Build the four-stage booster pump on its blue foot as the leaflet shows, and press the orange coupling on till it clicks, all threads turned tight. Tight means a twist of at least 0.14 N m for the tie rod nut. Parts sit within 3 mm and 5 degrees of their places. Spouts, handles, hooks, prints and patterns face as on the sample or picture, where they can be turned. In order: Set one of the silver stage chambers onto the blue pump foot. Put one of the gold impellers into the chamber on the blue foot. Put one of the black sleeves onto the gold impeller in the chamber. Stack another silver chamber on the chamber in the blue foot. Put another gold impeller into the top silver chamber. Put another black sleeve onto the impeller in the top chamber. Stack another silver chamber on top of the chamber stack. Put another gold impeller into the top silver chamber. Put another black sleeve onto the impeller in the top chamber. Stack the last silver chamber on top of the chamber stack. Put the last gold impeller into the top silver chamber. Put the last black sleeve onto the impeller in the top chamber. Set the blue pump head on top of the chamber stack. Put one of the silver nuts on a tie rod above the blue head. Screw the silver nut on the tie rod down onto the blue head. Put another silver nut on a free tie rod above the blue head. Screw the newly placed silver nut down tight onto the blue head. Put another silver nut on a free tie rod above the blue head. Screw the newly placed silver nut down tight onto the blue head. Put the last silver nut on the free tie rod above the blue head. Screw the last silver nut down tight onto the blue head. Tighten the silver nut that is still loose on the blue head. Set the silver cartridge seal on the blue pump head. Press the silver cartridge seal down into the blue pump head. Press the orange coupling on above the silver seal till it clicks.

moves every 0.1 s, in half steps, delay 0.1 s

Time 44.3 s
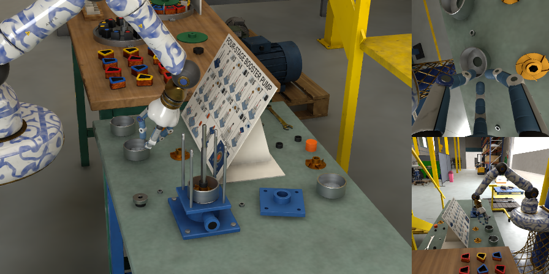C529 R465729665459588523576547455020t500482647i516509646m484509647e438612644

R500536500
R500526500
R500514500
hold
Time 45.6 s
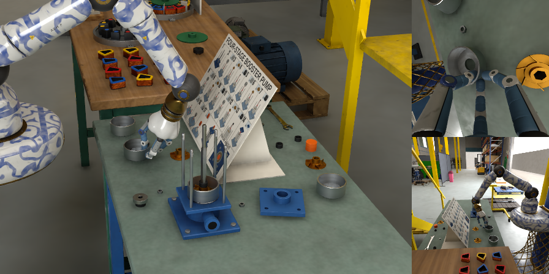C529 R465737665460588523576547455008t500486647i510506647m491506648e441617644

Rt500506498i495497497m505496496
Rt500510496i491495494m510494494
Ri491495493m510494494
R500490500t500510496i494495496
R500476500i494495496
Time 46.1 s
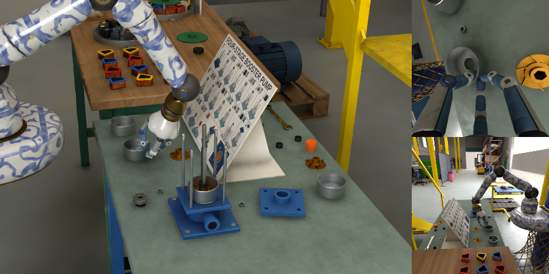C529 R465737665460588523576547455003t500487647i506505645m494504646e441617644

R501458496501496498500t500510495i493494495
R506440489502488494500t500511494i491494494m510493493
R511434483503480492500t500512494i490493493m511492493
R513442475502472488500m512491492
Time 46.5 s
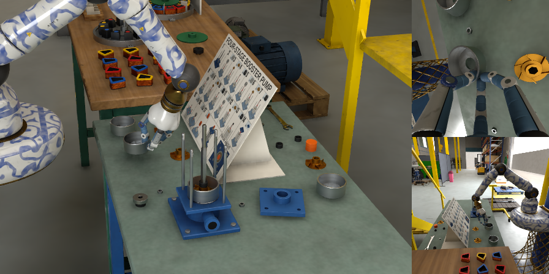C529 R466729664461589522579545459003t500487647i506505645m494505646e437611643

R517452472503468486500t500512494
R517452470502466488500
R517452470500464487500i490493493
R517454470500464487500
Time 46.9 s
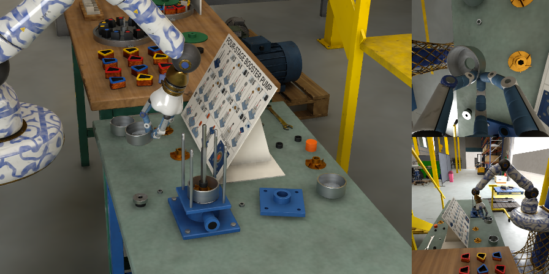C529 R470717658466593515591537479002t500488647i506505645m495505646e431604641

R515454471500466489500
R517452470499466491500
R517452470499464491500
R515454469499464491500
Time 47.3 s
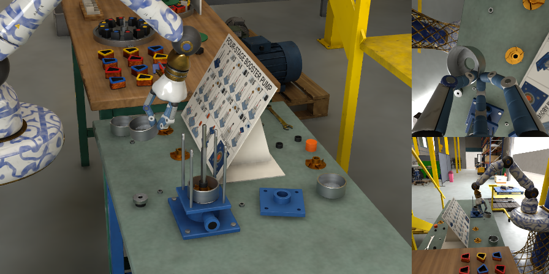C529 R474707651472596506596528505002t500488647i506505645m495505646e426599639

R515454471498464493500
R517452472496464492500
R517452472496464494500
R517454470496466494500
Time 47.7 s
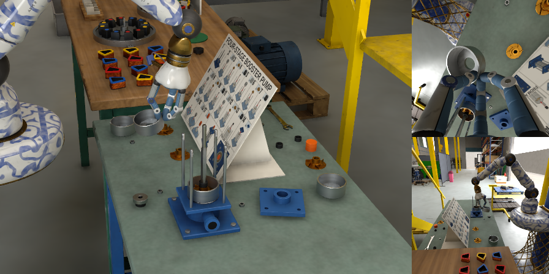C529 R477697644478598498593521531002t500488647i506505645m495505646e421594638

R517454470496464494500
R517454470495464496500
R517454472492464497500
R517454472492464497500
